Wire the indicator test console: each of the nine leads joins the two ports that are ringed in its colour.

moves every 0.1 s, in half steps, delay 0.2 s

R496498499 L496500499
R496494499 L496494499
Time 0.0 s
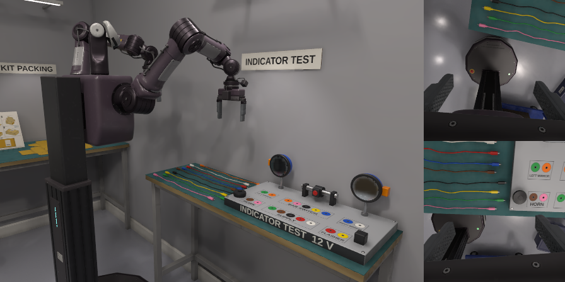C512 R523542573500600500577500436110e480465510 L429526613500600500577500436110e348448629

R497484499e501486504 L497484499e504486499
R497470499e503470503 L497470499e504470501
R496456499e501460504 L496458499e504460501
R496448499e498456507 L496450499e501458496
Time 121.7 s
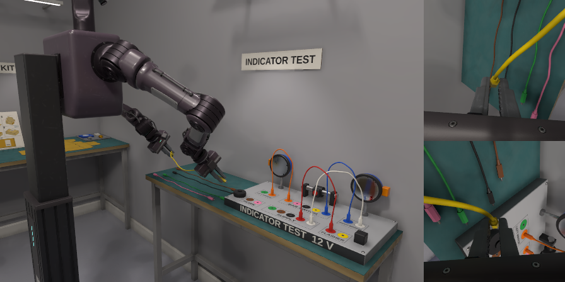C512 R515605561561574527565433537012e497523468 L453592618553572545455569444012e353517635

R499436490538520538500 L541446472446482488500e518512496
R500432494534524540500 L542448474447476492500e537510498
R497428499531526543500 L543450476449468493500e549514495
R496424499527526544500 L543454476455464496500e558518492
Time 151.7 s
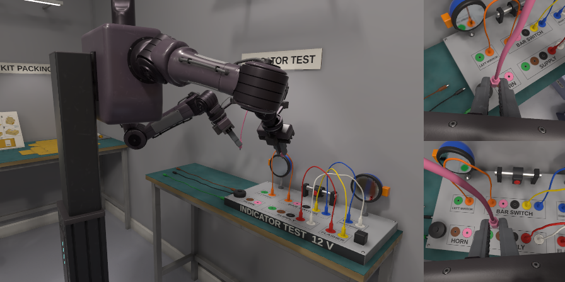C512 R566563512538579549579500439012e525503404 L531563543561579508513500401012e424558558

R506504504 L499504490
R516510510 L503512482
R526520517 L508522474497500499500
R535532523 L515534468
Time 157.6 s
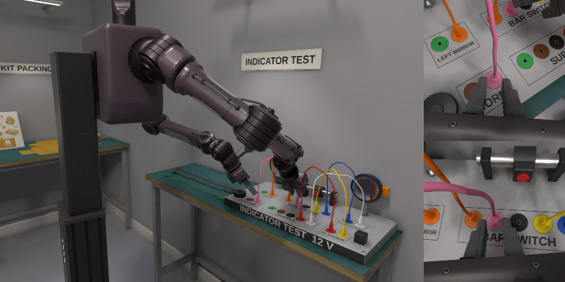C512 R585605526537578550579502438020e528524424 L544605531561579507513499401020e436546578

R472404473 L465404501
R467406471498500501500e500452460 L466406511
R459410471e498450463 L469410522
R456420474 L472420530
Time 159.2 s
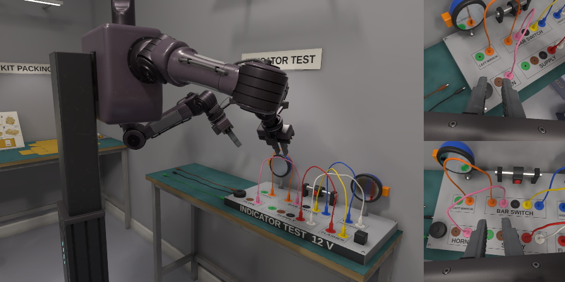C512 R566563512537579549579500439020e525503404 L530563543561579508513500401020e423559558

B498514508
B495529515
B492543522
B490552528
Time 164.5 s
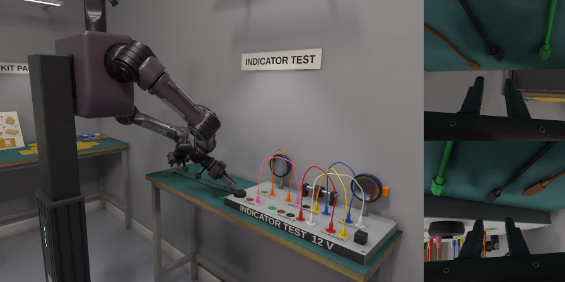C512 R530616569577561483521500598029e495538505 L452616647469562573408500461028e398541610

L499526496
L501532496
L499532498
L499528498
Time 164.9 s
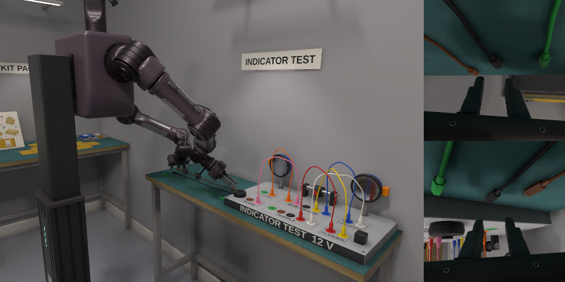C512 R530616569577562483521500598029e495538505 L452621647469561573408500461028e401540609

L497518499
L497508499
L497506499
hold
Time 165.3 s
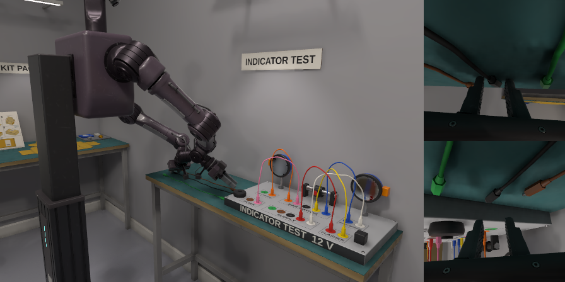C512 R530616569577562484521500598029e495538505 L452626647469561573408500461028e403539607

hold
L497506499497500499472
hold
hold
hold
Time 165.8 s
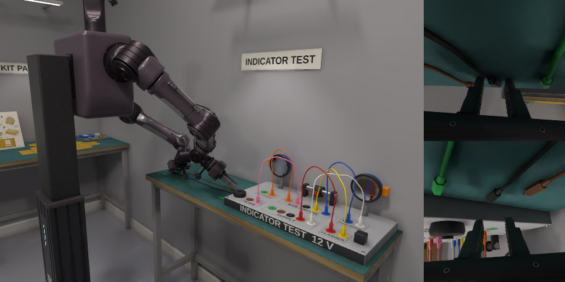C512 R530616569577562484521500598029e495538505 L452626647469561573408500461028e403539607

hold
hold
hold
L495498497495502497500
R498500501500504500500 L497488497488504495500
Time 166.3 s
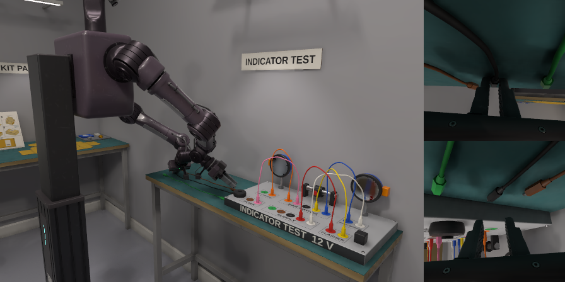C512 R530616569577562484521500598029e495538505 L452626646469561573408500461012e404539607

R498502501500512500500 L500478494479506492500
R496506499500520500500 L504474492471510488500
R495508497500526500500 L505478490469512489500
R497508497500526500500 L506484492470510491500
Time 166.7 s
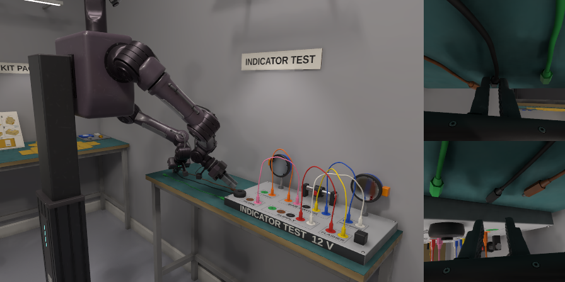C512 R530617569576562479527500596029e492540508 L453623646475571566406500465012e396539614

R497508497500520500500 L504490492477508493500
R497506499500514500500 L503494495486504496500
R499502498502508499500 L501496496493502498500
hold
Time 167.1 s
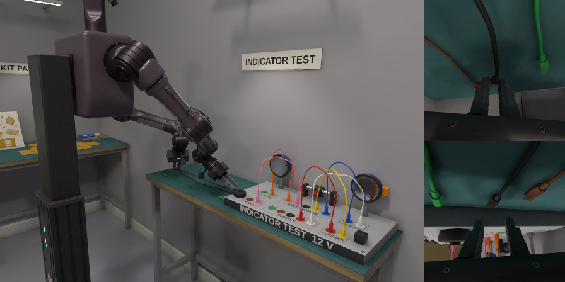C512 R530619569571562466543500590029e487541513 L454621644485584552404500472012e390538618

R499498496500500500500 L497498499
hold
R497500499
R496506499
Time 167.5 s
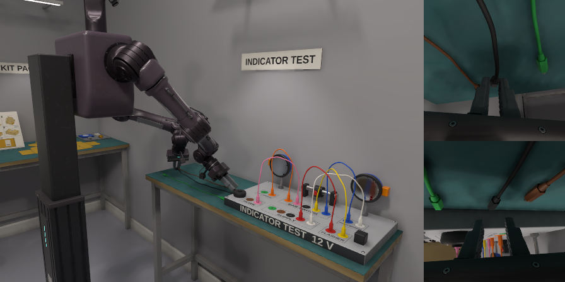C512 R530620569570562464545500589029e487541514 L454620644485585551404500472012e390538618

R494514502
R496524501
R496530501
R497522499
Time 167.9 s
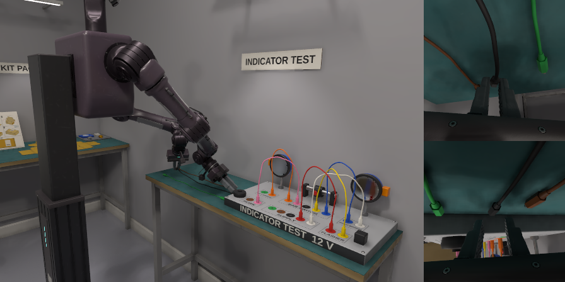C512 R529623570570562464545500589029e486541516 L454620644485585551404500472012e390538618

R499510498
R497504499
R497504499500500500500
hold
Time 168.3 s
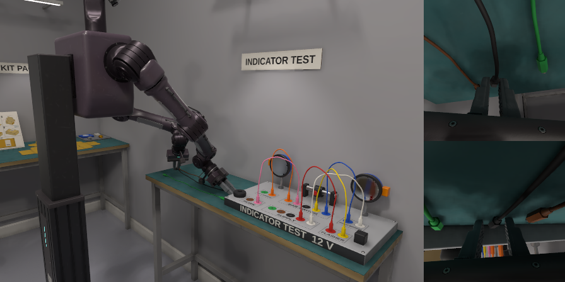C512 R529626570570561464545500589029e484541519 L454620644485585551404500472012e390538618

R499504498501500502471
hold
hold
hold
R499504496
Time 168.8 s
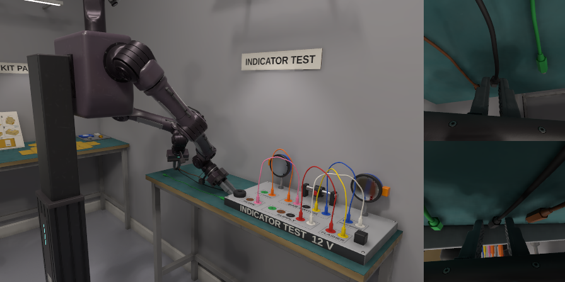C512 R529626570571561464545500589026e484541519 L454620644485585551404500472012e390538618

hold
hold
hold
hold
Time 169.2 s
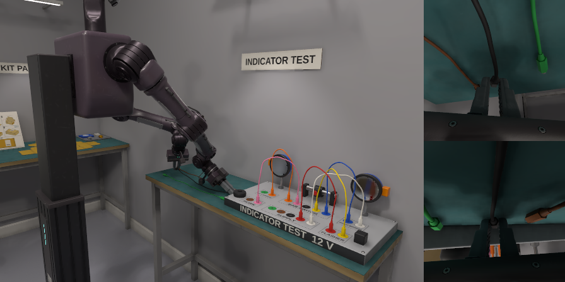C512 R529626570570561464546500589011e484541519 L454620644485585551404500472012e390538618

hold
R498502494506500500500 L501496496499496496500
R496498493512500498500 L503494495498492492500
R493492492520500498500 L506492492498486486500
R491484490528502497500 L508488487496480480500
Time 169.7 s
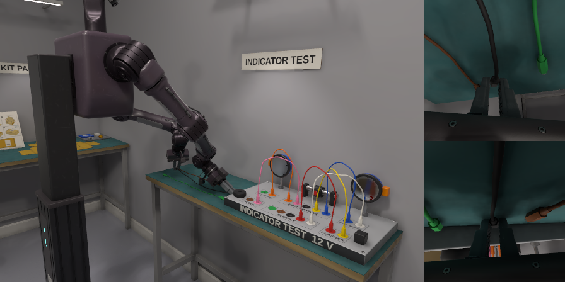C512 R529626570571562467545496589011e485541516 L455620644486586550405502469012e389538618

R490474489537504497500 L512482484494476475500
R488468489543504497500 L513478481492470469500
R487464487550506499500 L517476480490464463500
R485460486557506501500 L522474476489460459500
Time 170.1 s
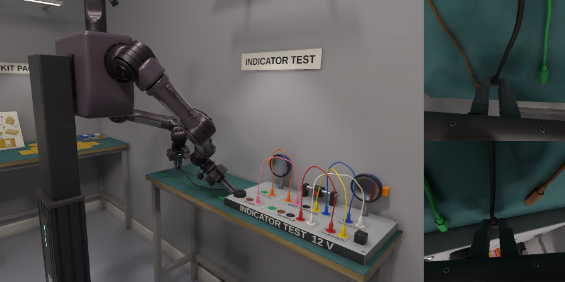C512 R527621568572567483547472584011e493541501 L458617641494590544414518452012e384541618

R485458486558506504500 L524470476488458458500
R483454487557508509500 L524466476488458458500
R483452487553508514500 L524464476489458459500
R483450487553510521500 L526460471487460460500
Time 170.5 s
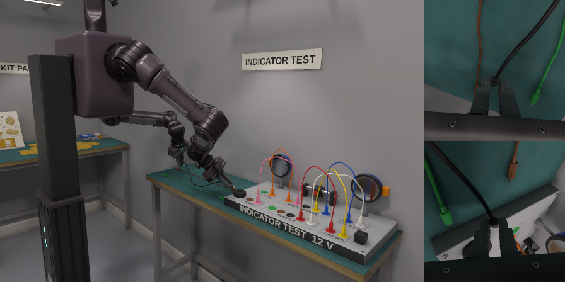C512 R524612565569572509553441561011e503531482 L463611636510592537443536426012e376544616

R483448487550512526500 L529454467487460458500
R481446487545514530500e497466425 L531448465485458461500
R480442490543516535500e493468433 L531442460484458463500
R481440493539518538500e492468442 L536436455484460463500e502518472
